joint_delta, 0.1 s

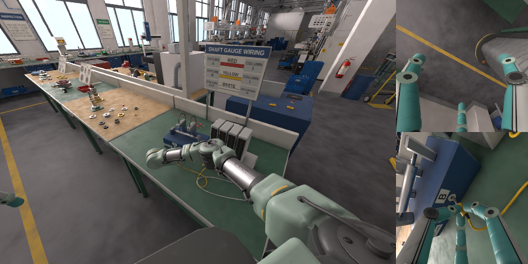R joints 71 6 -102 59 69 -111 -26, 666 -173 49, 47 -62 -63, -38 50 -77, 9, tips 0 -10 144, 11 5 146, -15 6 146. L joints 125 65 -103 112 -115 127 -87, 399 356 358, 0 0 -100, 0 -100 0, 142, tips 0 82 147, 71 -41 147, -71 -41 147. Torso joints 455. Base. Head -24 37. Camera 106 -34 656, 73 -33 -60, -41 -91 0

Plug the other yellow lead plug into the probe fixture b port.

R502503499486490520480491t500501499i491499496m509498496 B500500500
